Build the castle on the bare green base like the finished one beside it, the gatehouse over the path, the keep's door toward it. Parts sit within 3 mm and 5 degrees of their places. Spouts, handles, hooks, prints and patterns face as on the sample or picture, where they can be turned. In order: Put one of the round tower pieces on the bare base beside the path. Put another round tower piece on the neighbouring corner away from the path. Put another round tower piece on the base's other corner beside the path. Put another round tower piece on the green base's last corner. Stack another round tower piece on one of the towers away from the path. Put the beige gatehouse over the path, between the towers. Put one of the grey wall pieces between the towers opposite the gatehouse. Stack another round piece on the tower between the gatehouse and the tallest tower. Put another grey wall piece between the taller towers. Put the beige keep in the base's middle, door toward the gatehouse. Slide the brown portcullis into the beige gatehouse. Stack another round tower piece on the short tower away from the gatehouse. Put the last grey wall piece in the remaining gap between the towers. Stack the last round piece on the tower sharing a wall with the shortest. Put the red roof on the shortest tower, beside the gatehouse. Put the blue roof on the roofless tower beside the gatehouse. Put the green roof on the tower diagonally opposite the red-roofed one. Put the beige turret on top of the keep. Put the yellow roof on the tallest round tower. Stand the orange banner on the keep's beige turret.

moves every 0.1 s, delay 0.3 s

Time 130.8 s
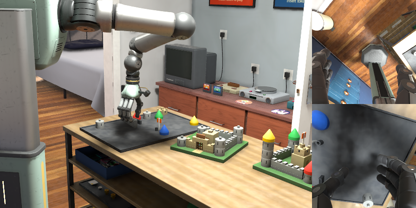C515 R476628672497600497443496418056t500460645i523534646m500534647r477533647e524528630 L330545735500600500599500489126t500576645i523426647m500426647r477426647e280462681

R457503526501500499500t500502500i500501500m500501500r500501500e468497556
R461502524501500499500e467494550
R467503520e472495538
R474504516501500500500t500501500
R482504510
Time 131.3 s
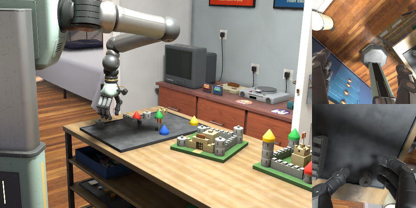C515 R450630690499600499443499418053t500463645i523533646m500533647r477533646e511532660 L330546735500600500599500489126t500576645i523426647m500426647r477426647e279462681

R491505505
R496503502
R499501500
hold
hold
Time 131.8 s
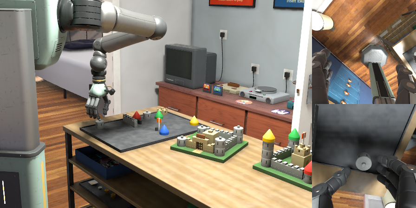C515 R438633698500600500443500418052t500464645i523534646m500534647r477534647e500533674 L330546735500600500599500489126t500576645i523426647m500426647r477426647e279462681

R500505498
R500511498500500499500
R500517498
R501519499t500502500i500499500m500498500r500498500
R500515499t500505500i500495500m500495500r500495500
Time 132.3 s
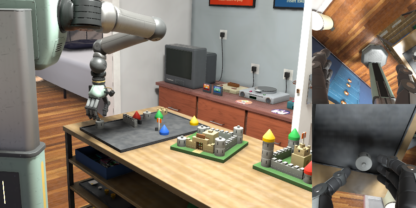C515 R437635698500600500443500418052t500464645i523534646m500534647r477534647e500533674 L330546735500600500599500489126t500576645i523426647m500426647r477426647e279462681

R500509499t500509500i500492500m500491500r500491500
Rt500511500i500489500m500489500r500489500
Rt500512500i500488500m500488500r500488500
Ri500488500r500488500
Rt500499500i500489500m500500499r500489500
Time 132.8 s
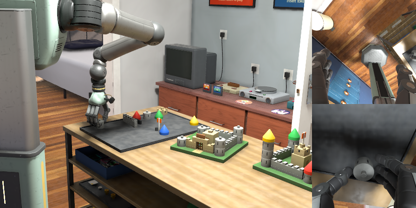C515 R437642698501600500443500418041t500469645i523529646m500528647r477528647e498538674 L330546735500600500599500489126t500576645i523426647m500426647r477426647e279462681

R500500499t500510497i500499499m500492498r500498499
Rt500519493i500497498m500487496r500496497
Rt500527489i500494496m500483495r500494496
Rm500481494r500493496
R500499499t500524490i500492497m500477493r500492497
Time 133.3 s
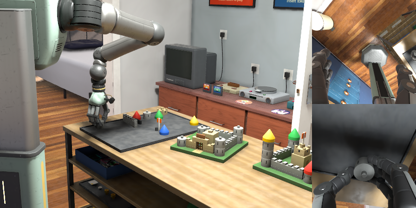C515 R437642698501600500443500418035t500473645i523516646m500526647r477515646e498538674 L330546735500600500599500489126t500576645i523426647m500426647r477426647e279462681

R500494499m500476493
R501488499r500493498
R505481498500501500500i500492497
R511476497500503500500
R524477494500507500500
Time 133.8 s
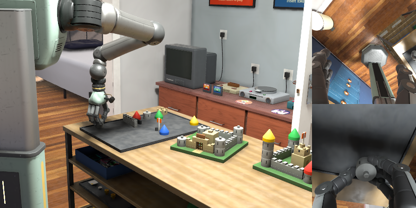C515 R437641698501600500443500418033t500477644i523515645m500528648r477513644e498538674 L330546735500600500599500489126t500576645i523426647m500426647r477426647e279462681

R537480491500510500500e527482474
R546486489499512500500
R551490489499513501500
R554494488500514501500
R552495488500514500500
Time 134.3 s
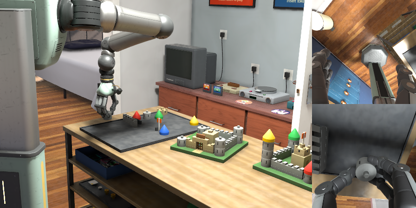C515 R450630696500600500434500425033t500477644i523515645m500528648r477513645e507530666 L330546735500600500599500489126t500576645i523426647m500426647r477426647e279462681

R552496488499514500500
R553495489499514500500
R552495489500514500500
R552496488500514500500t500523491m500475492r500494498
R553496488500514500500
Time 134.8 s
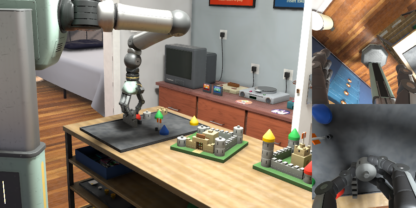C515 R479627689499600498416498445033t500477644i523515645m500528648r477513645e521525641 L330545735500600500599500489126t500576645i523426647m500426647r477426647e279462681

R552495488500514500500
R553495488499514500500
R552495488499514500500
R551495489500514500500
R552495488500514500500
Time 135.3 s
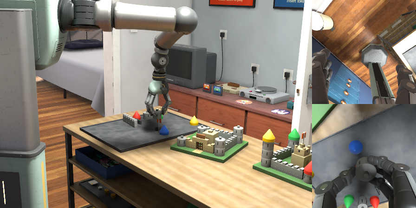C515 R507625682497600499405497469033t500477644i523515645m500528648r477513645e526522621 L330545735500600500599500489126t500576645i523426647m500426647r477426647e279462681

R552495488500514500500
R551496488500514500500
R546499489500512500500
R540502491500511500500
R531507493500509500500
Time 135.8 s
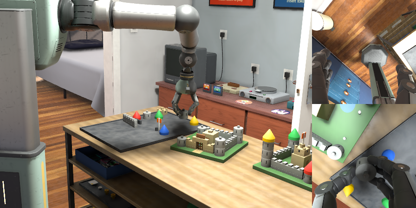C515 R536623676495600499400495496033t500477644i523515645m500528648r477513645e526520612 L330545735500600500599500489126t500576645i523426647m500426647r477426647e279462681

R521511495500506499500
R510511497
R502507499
R499503499
hold
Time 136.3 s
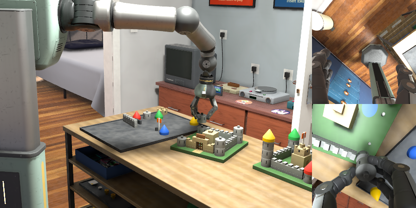C515 R554627672495600500401495512033t500477644i523515645m500528648r477513645e526521614 L330546735500600500599500489126t500576645i523426647m500426647r477426647e279462681

R499499499
Rr500495498
R499499499
R499500499501500501500
R498502499501499502500
R498503499
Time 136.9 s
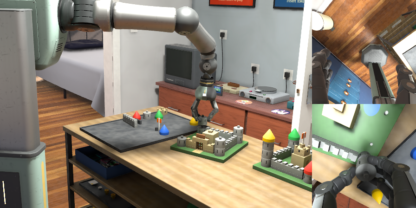C515 R554629672495600500401495512033t500477644i523515645m500528648r477514645e526521615 L330545735500600500599500489126t500576645i523426647m500426647r477426647e279462681

R498504499
R499506499
R499506499
R499506499m500474491r500495499
R499506499
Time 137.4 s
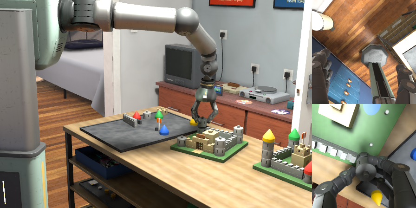C515 R554631672493600500401493511033t500477644i523515645m500528647r477514645e526522616 L330546735500600500599500489126t500576645i523426647m500426647r477426647e279462681

hold
R499503499
hold
hold
R499501498t500512497i500496499m500486497r500498500
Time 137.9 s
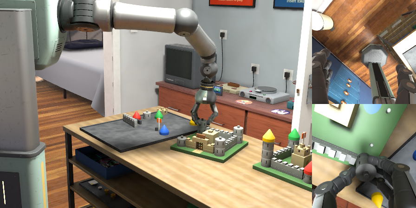C515 R554633672494600501401494511033t500477644i523515645m500528647r477513645e526523617 L330546734500600500599500489126t500576645i523426647m500426647r477426647e280462681

R499500498t500499500i500499500m500499500r500499500
R499500499i500501500m500501500r500501500
R499499499
Rt500500499i500501500m500501500r500502500
R499497499t500499500i500502500r500502500
R499492499t500495500i500506500m500504500r500506500
R498487499t500490501i500515501m500508499r500516501
R492482502500498500500t500488501i500520501r500522501
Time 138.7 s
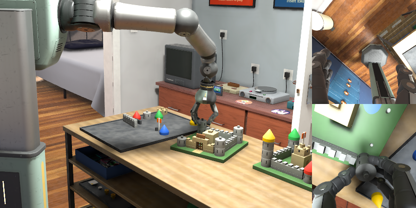C515 R554633672493600500401493511037t500475644i523517645m500530648r477514645e526523617 L330546735500600500599500489126t500576645i523426647m500426647r477426647e280462681

R484480505500496500500t500501500i500502501m500495499r500505501
R471483511500494500500t500505500i500497500m500489499r500496500
R460489516500492500500t500505500i500494500m500488500r500495500
R453496519500490500500t500505500i500496500m500495500r500496500
R450500520500489500500t500505500i500496500m500495500r500497500
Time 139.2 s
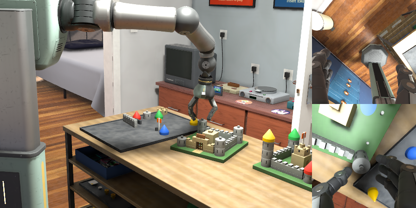C515 R551626673493600500401493508052t500466645i523533646m500536647r477532646e526521614 L330545735500600500599500489126t500576645i523426647m500426647r477426647e279462681

R448502520500489500500t500505499i500498500m500498500
R449503520500489500500t500501500r500499500
R450504520500489500500t500502500m500499500r500499500
R449503521501488501500t500507498i500496499m500496499r500496499e496504530
R449503520500489501500t500501500i500499500m500499500r500499500e494504531
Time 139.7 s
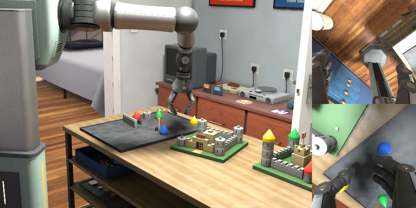C515 R526624684494600499401494490032t500474645i523524646m500524647r477524646e526522618 L330546735500600500599500489126t500576645i523426647m500426647r477426647e280462681

R450503521500489500500
R448504520500488500500t500497501
R450504520500489500500
R454505518500490500500
R459506516501491500500r500501500
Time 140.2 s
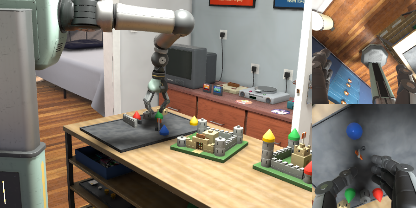C515 R500627696494600498405494469027t500477644i523523646m500522646r477522646e524525634 L330545735500600500599500489126t500576645i523426647m500426647r477426647e280462681

R469508512501493500500
R477510508500495500500
R487510504500497500500
R494508501
R498504500
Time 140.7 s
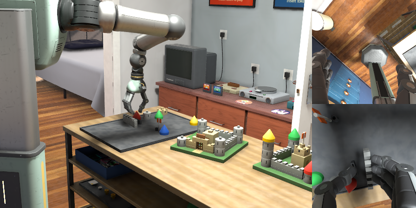C515 R477630706495600497412494452029t500476645i523523646m500523647r477523646e517530651 L330546735500600500599500489126t500576645i523426647m500426647r477426647e279462681

hold
R500499499
hold
hold
R500504499
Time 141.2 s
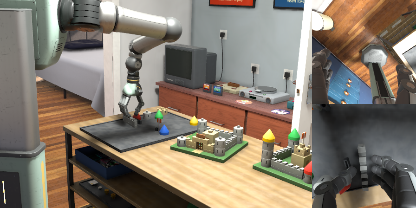C515 R474634708495600497414494450029t500476645i523523646m500523647r477523646e515532654 L330546735500600500599500489126t500576645i523426647m500426647r477426647e279462681

R500509499
R500514499
R500516499t500501500i500499500m500498500r500499500
R499513499t500505500i500496500m500495500r500496500
R499508499
R500504499i500496500m500495500r500496500
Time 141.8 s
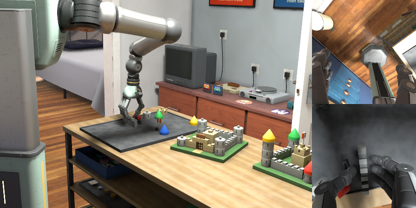C515 R474638708495600497414494450029t500476645i523523646m500523647r477523646e514534655 L330546735500600500599500489126t500576645i523426647m500426647r477426647e279462681

Rt500504500i500496500m500495500r500496500
R499499499t500504500i500496500m500495500r500496500
Rt500504500i500496500m500495500r500496500
Rt500504500i500496500m500495500r500496500
Rt500499500i500496500m500499500r500496500
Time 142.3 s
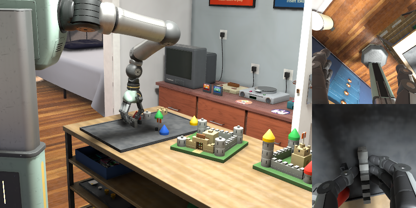C515 R474642708495600497414494450020t500480645i523519646m500517647r477519646e513536655 L330546735500600500599500489126t500576645i523426647m500426647r477426647e279462681

R500498499t500499500i500496500r500496500e499496503
R500494499i500496500m500500499r500495500
R500488499i500495500r500501500
R502479497500501500500t500507498i500499499m500497499r500498499
R506471494500503500500t500516494i500495498m500492498r500494497
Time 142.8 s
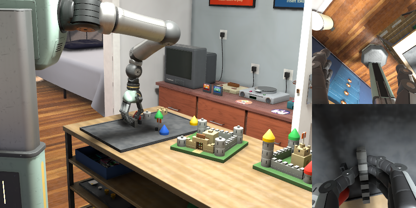C515 R474642708495600497414494450014t500481645i523513646m500514647r477514647e513535656 L330545735500600500599500489126t500576645i523426647m500426647r477426647e279462681

R515468485500508500500t500524489i500491496m500487496r500487495
R524471478500513501500t500524488i500488495m500487495r500486494
R531476472500516501500i500487494m500486494r500486494
R535480470500518500500
R535485469499518500500
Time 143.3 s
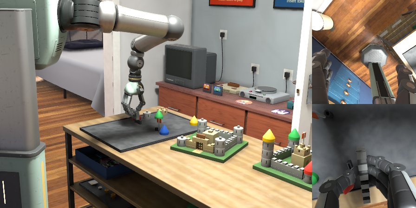C515 R476632706495600497412494453011t500483645i523512646m500512646r477513647e517530650 L330546735500600500599500489126t500576645i523426647m500426647r477426647e279462681

R535489468499518501500
R535491468500518501500
R535492469500518500500
R536492468500518500500
R536492468500518500500
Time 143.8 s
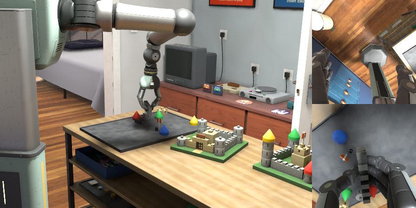C515 R496621689493600499401493486010t500484644i523512646m500512646r477512646e525523626 L330545735500600500599500489126t500576645i523426647m500426647r477426647e279462681

R536492468500518500500
R536492468500518500500e496492466
R536494468500518500500e495495467
R535496468500518500500e494496470
R533501469500517500500
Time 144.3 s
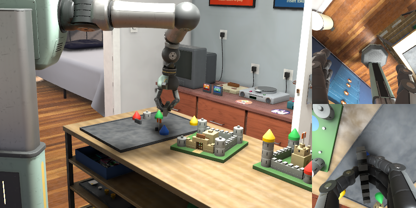C515 R515617672493600502402492520010t500484644i523512646m500512646r477512646e526516603 L330545735500600500599500489126t500576645i523426647m500426647r477426647e279462681

R530506473500516500500
R523512479500513500500
R516518485500508500500
R508525491500504500500
R502530496
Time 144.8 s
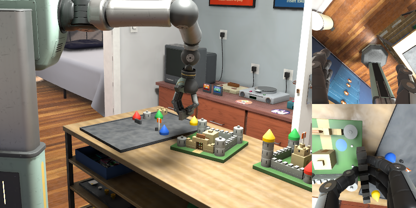C515 R533617655493600504414492551010t500484644i523512646m500512646r477512646e522513588 L330545734500600500599500489126t500576645i523426647m500426647r477426647e280462681

R500529499
R499524499
R499516499
R499509499
R499503499
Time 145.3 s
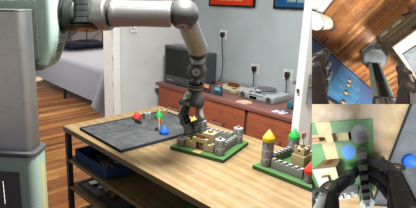C515 R538631651493600504419491558010t500484644i523512646m500512646r477512646e523515591 L330546735500600500599500489126t500576645i523426647m500426647r477426647e280462681

hold
hold
hold
hold
R498498500
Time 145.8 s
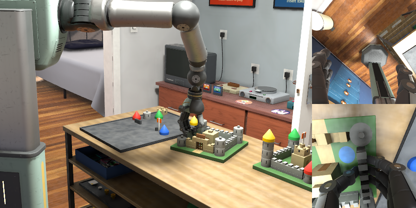C515 R538637651493600505419491557010t500484644i523512646m500512646r477512646e524516594 L330545735500600500599500489126t500576645i523426647m500426647r477426647e280462681

hold
Rm500485494
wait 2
R498501499501501499500
R498503499501502499500
R498504499
R499505499
R499506499
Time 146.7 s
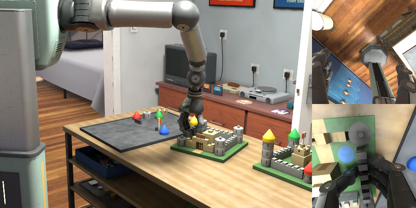C515 R538637651493600505419492558010t500484644i523512646m500512646r477512646e524516594 L330546735500600500599500489126t500576645i523426647m500426647r477426647e280462681

R499506499
R499506499
R499505499
R499503499
hold
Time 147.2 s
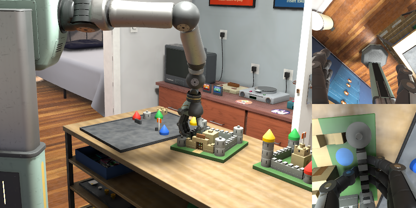C515 R538640651494600506420492559010t500484644i523511646m500512646r477512646e524516595 L330546735500600500599500489126t500576645i523426647m500426647r477426647e280462681

hold
R500502499t500517493i500491497m500489495r500490496
R500500499t500506498i500497499m500496499r500496499
R499499499t500499500i500501500m500501500r500501500
hold
R500499499i500501500m500501500r500501500
R499497499t500500499i500501500m500501500r500501500
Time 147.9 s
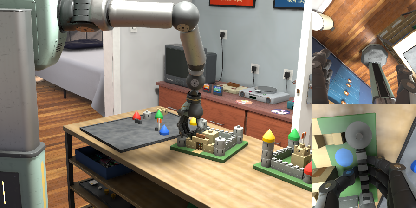C515 R538641651494600506420492559011t500484644i523512646m500512646r477512646e525517596 L330546735500600500599500489126t500576645i523426647m500426647r477426647e280462681

R499492499t500497500i500503500m500503500r500503500
R499487500t500493500i500508500m500509500r500509500
R497480503t500491500i500508500r500508500
R493475508500502500500t500498500i500503500m500503500r500502500e499501492
R487476519500506499500t500498500i500503500m500503500r500502500
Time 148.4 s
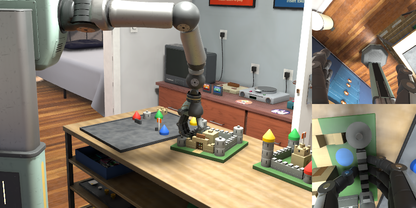C515 R538639651494600506420492559015t500481644i523514646m500514647r477515647e524516595 L330546735500600500599500489126t500576645i523426647m500426647r477426647e280462681

R481481531500509499500t500496500i500506500m500505500r500505500
R476487540499511499500t500492500i500509500m500509500r500509500
R473492544498512500500t500489500i500511500m500511500r500511500
R471496547499512500500i500509500m500509500r500509500
R472499546499512499500r500506500
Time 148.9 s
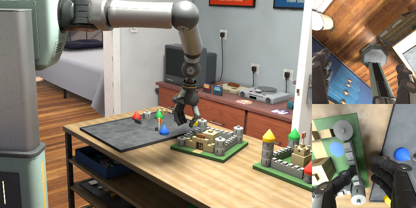C515 R533628660495600506424492565030t500475645i523522646m500522647r477522647e524516594 L330545734500600500599500489126t500576645i523426647m500426647r477426647e280462681

R472500545499512499500
R472500545499512499500
R472500546499513499500
R471500546499513499500e490506552
R472500546499513500500
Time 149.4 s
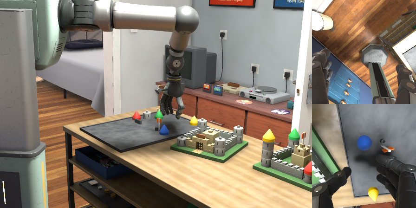C515 R519627685497600504441495580051t500465645i523533646m500533647r477533647e526521616 L330546735500600500599500489126t500576645i523426647m500426647r477426647e280462681

R472500546499512500500
R472501545499512499500
R473500544499512499500
R475501541499511500500
R477504536499510500500
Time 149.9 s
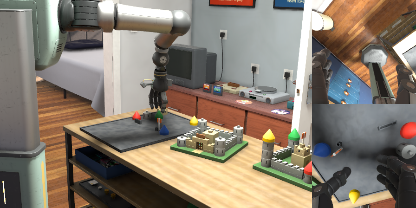C515 R507627708499600502460498591052t500464645i523533646m500534647r477534647e521525644 L330546735500600500599500489126t500576645i523426647m500426647r477426647e280462681

R482507528500508499500
R487509520500506499500
R493509510
R497507504
R500504500501500500500
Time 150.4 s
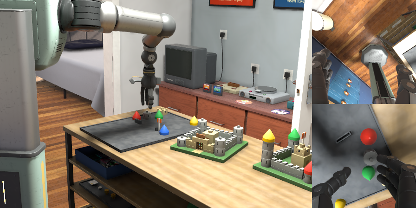C515 R493630732500600500480500598052t500464645i523533646m500534647r477534647e508530666 L330546735500600500599500489126t500576645i523426647m500426647r477426647e279462680

hold
hold
hold
hold
hold
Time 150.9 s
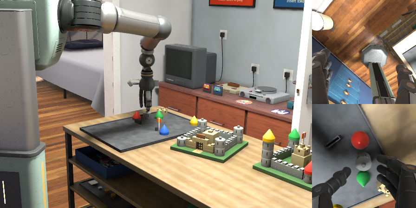C515 R492633735500600500483500599052t500464645i523533646m500534647r477534647e505532669 L330545735500600500599500489126t500576645i523426647m500426647r477426647e279462680

R500499498
hold
R500499498
hold
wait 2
R499504499
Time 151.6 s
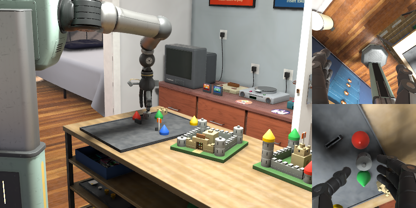C515 R492633735500600500483500599052t500464645i523533646m500534647r477534647e505532669 L330546735500600500599500489126t500576645i523426647m500426647r477426647e279462680

R499510499
R499516499
R499518500t500501500i500499500m500498500r500498500
R500514499t500505500i500495500m500495500r500495500
R500508499500500500500t500508500i500492500m500491500r500491500
Rt500511500i500489500m500489500r500489500
